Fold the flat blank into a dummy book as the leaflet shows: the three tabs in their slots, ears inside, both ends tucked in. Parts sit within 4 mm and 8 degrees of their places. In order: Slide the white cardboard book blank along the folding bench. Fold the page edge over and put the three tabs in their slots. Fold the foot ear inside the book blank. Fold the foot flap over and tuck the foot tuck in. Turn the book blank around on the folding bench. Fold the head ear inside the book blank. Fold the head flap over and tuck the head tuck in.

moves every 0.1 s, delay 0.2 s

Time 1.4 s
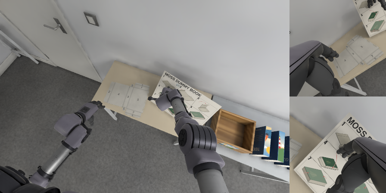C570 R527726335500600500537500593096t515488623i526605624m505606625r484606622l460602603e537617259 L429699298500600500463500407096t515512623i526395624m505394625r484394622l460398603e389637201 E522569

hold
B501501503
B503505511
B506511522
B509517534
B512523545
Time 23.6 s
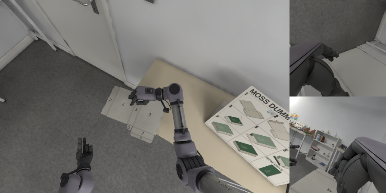C569 R480675308435574483424438517000t521544580i520546624m505544574r489540566l473538560e543651235 L411703264486488598528404493096t515512623i526395624m505394625r489460566l473463559e427637152 E492569

B505476479
B502491491
hold
hold
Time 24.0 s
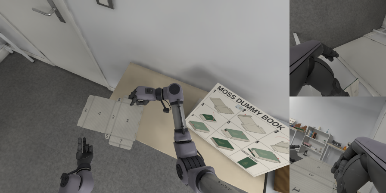C569 R480675308435574483424438517000t521544580i520546624m505544574r489540566l473538560e540651235 L411703264485488598528404493096t515512623i526395624m505394625r489460566l473463559e425637150 E492569

hold
hold
hold
hold
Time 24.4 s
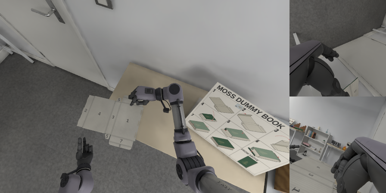C570 R480675308435574483424438517000t521544580i520546624m505544574r489540566l473538560e540651235 L411703264486488598528404493096t515512623i526395624m505394625r489460566l473463559e425637150 E492569

R500515499 L486493502499499498500t500498501i500502501m500502500
R500529499 L477487506498498497500t500495501i499505501m500506500
R499536498 L488492517499499499500t500492501i499508501m500509500
R500533498 L509502527501500502500t500490501i499510500m500510500
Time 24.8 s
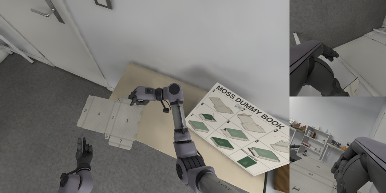C570 R480679307435574483424438517000t521544580i520546624m505544574r489540566l473538560e541651236 L407701264484490598527404494096t515511623i526396625m505395625r489460566l473463559e418635151 E492569

R505522499 L517506522502501502500t500489500i499510500m500510500
Lt500489500i499510500m500511500
Lt500489500i499510500m500511500
Lt500489500i499511500m500511500
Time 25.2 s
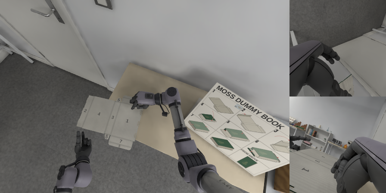C569 R481690307435574483424438517000t521544580i520546624m505544574r489540566l473538560e542651237 L409701273485488598528404493076t515499624i525408626m505407625r489460566l473463559e423640156 E492569

Lt500489500i499511500m500511500
Lt500489500i499511500m500511500
L500500500t500490500i499511500m500511500
R500500500 L500500500t500491500i499506500m500511500
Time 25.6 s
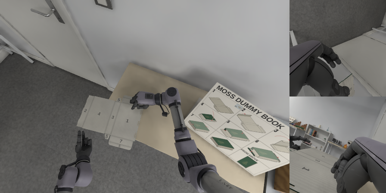C570 R480690307435574483424438517000t521544580i520546624m505544574r489540566l473538560e542651237 L409701272485488598528404493049t515485624i523422626m505421625r489460566l473463559e423640156 E492569

Lt500492500i499506500m500505500
Lt500497500m500504500
Lt500501500i500502500m500501500
Lt500496499i500504499m500504499r500500499
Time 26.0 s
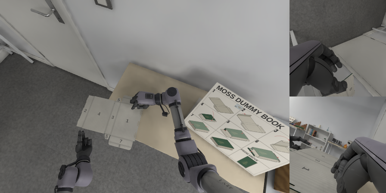C570 R480690307435574483424438517000t521544580i520546624m505544574r489540566l473538560e542651237 L409701272485488598528404493028t515475625i522431626m505432625r489460566l473463559e423640156 E492569

R500506500 L499500502t500499500i500501500m500501500r500501500
R500517499 L499500507t500495499i500503499m500502499r500500499
R500520499 L498500510t499500500i500499500m500499500r500500501
R500515500 L499499511
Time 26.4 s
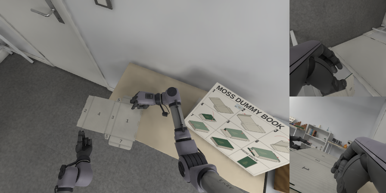C570 R480692307435574483424438517000t521544580i520546624m505544574r489540566l473538560e542650238 L409701273485488598528404493023t515473624i522434625m505435625r489460566l473463559e423641157 E492569

R500510500 L499499510
R500508500 L499499510t500501500
R501507499 L498499507
hold
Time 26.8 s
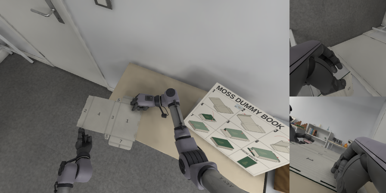C570 R480698307435574483424437517000t521544580i520547624m505544574r489540566l473538560e543650240 L408701277485488598528404493024t515472624i522434625m505434625r489460566l473463559e422642160 E492569

L499500500
hold
hold
hold
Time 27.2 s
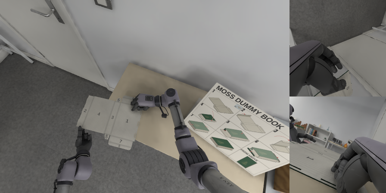C570 R480698307435574483424437517000t521544580i521548625m505544574r489540566l473538560e543650240 L408701279485488598528404493024t515473624i522434625m505434625r489460566l473463559e422643161 E492569

R499505499i500498499
L498499499
hold
Ri500498499
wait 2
L499499504t500497500i500503500m500503500
L498498508t500496500i500504500m500504500
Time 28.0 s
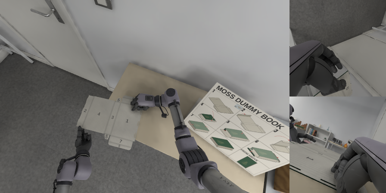C570 R480698307435574483424437517000t521544580i520547624m505544574r489540566l473538560e543650240 L407701279485488598528404493024t515473624i522434625m505434625r489460566l473463559e421642161 E492569

L498498509i500504500
Ri500499500 L499499505t500496500i500504500m500504500
Li500504500m500504500
L500500500t500497500i500505500m500504500
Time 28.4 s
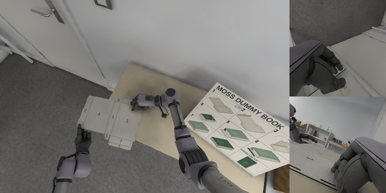C570 R480698307435574483424437517000t521544580i520547624m505544574r489540566l473538560e543650240 L407700282485488598528404493016t515469624i522438625m505438625r489460566l473463559e421643163 E492569

Lt500497500i500505500m500504500
Ri500498499 Lt500497500i500505500m500504500
Lt500497500i500505500m500504500
Ri500498499 Lt500496500i500505500m500504500
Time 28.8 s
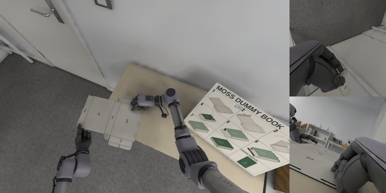C570 R480698307435574483424437517000t521544580i520548625m505544574r489540566l473538560e543650240 L407700282485488598528404493007t515465624i521444625m505444625r489460566l473463559e421643163 E492569

Ri500498499 Lm500504500
Lt500498499i500502499m500501499
Lt501491497i500505498m500503498r500500498l500500499
Ri500499499 Lt502484494i499509496m500505497r500500497l500500497
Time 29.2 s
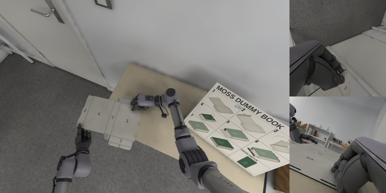C570 R480698307435574483424437517000t521544580i520547624m505544574r489540566l473538560e543650240 L407700282485488598528404493001t515464624i521447626m505448625r489460566l473463559e421643163 E492569

Ri500499499 L500499500500500502500t502482493i499510496m500506497
Ri500500499 L499494500502500508500t502483493i499512495m500506497r500500497
L499488499504500514500r500500497l500500498
Ri500501500 L500484499504499518500l500500498
